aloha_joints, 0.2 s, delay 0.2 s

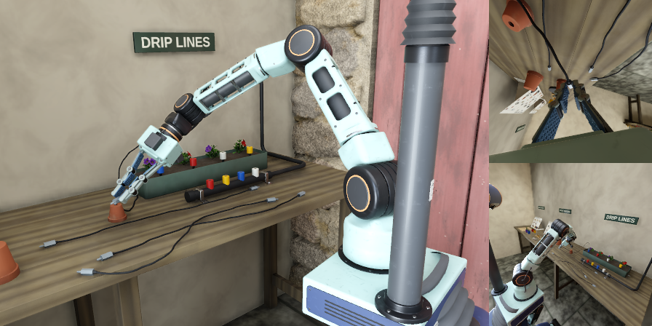R joints 26 38 42 92 30 45 54, 598 230 130, 15 72 -68, -89 -21 -41, 13. Torso joints 244. Base. Camera -280 740 471, 65 -71 -27, -75 -67 -2
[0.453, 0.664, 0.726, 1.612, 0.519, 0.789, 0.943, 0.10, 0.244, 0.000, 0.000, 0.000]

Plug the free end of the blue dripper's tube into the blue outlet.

[0.766, 0.475, 0.864, 1.861, 0.593, 0.597, 0.527, 0.00, 0.244, 0.000, 0.000, 0.000]
